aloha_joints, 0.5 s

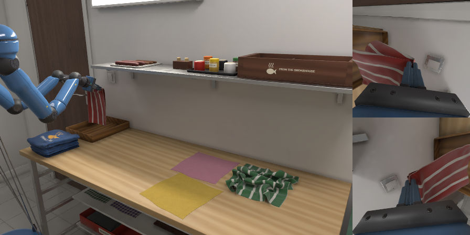R joints -16 28 97 -10 -63 -76, 744 -61 333, 89 9 -46, -46 4 -89, 3. L joints -14 28 96 -9 -62 -84, 752 82 332, 89 -8 -45, 45 -7 89, 3. Torso joints 742. Base. Camera -593 -1555 724, 80 52 -30, 54 -84 -2
[-0.241, 0.495, 1.676, -0.155, -1.080, -1.462, 0.04, -0.281, 0.489, 1.691, -0.182, -1.095, -1.321, 0.03, 0.742, 0.000, 0.000, 0.000]

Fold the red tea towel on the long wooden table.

[-0.204, 0.663, 1.292, -0.142, -0.774, -1.492, 0.00, -0.237, 0.653, 1.312, -0.166, -0.785, -1.353, 0.02, 0.742, 0.000, 0.000, 0.000]
